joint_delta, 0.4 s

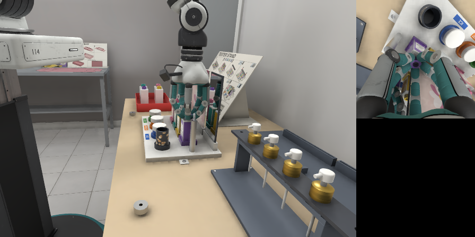R joints 0 37 109 0 34 -86, 565 -3 107, 0 0 -100, 7 100 0, 18, tips 0 -16 146, 16 -5 147, 10 14 146, -11 14 147, -17 -4 147. Torso joints 764. Base. Camera 568 -597 299, -5 94 -33, 100 7 3

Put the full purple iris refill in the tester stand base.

R500501500500500500516t500493501i510497500m505507500r494508500l490496500 B500500500
